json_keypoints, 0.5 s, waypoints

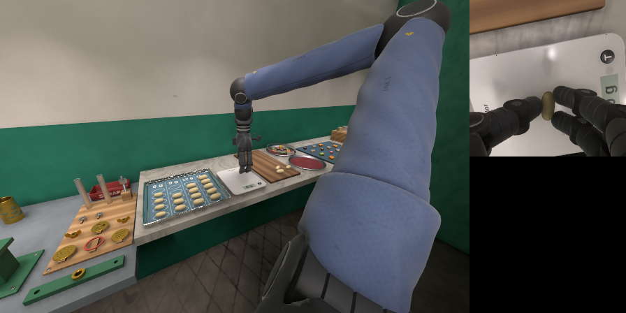R 445 -664 68, -1 -1 -100, -73 68 0, 9, tips 0 -17 177, 15 14 178, -15 15 178. Base. Head -56 22. Camera 104 -84 406, 51 -77 -38, -83 -56 0
{"arm": {"points": [446.5, -663.2, 187.6, 455.9, -674.3, 67.6, 434.6, -654.4, 67.6], "thumb": [0.0, -17.0, 176.6], "index": [15.2, 14.3, 177.9], "middle": [-15.2, 15.0, 178.2]}, "base": [0.0, 0.0, 0.000], "head": [-0.980, 0.388]}

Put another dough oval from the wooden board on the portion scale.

{"arm": {"points": [454.3, -655.6, 163.6, 461.5, -662.8, 43.6, 446.8, -649.2, 43.6], "thumb": [0.0, -14.3, 175.9], "index": [15.2, 12.4, 177.6], "middle": [-15.2, 12.5, 177.5]}, "base": [0.0, -0.1, 0.000], "head": [-0.968, 0.394]}
